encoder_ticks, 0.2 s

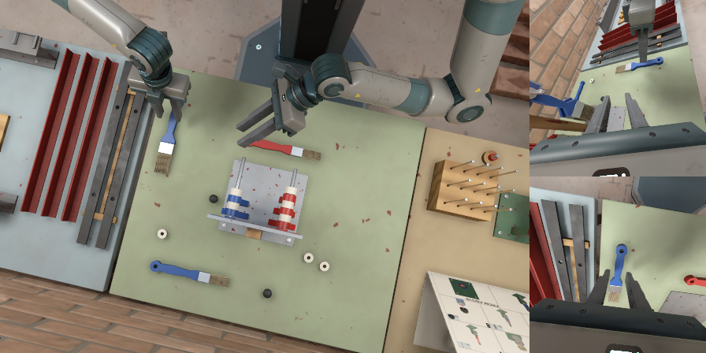R joints 16 64 -57 137 30 -79 -112, 374 -320 57, 26 0 -97, 1 100 0, 37. L joints 19 20 -70 131 2 -70 -2, 399 -116 134, 48 -62 -62, -87 -28 -40, 35. Torso joints 845. Base. Camera 594 -15 1166, -10 -3 -99, -22 98 -1
2226,2775,1403,3602,2395,1150,772,37,2262,2273,1251,3536,2075,1255,2025,35,845,0,0,2048

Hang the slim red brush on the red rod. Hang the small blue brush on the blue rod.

2225,2776,1403,3603,2395,1152,772,37,2402,2241,1262,3458,2422,1093,1979,35,845,0,0,2048
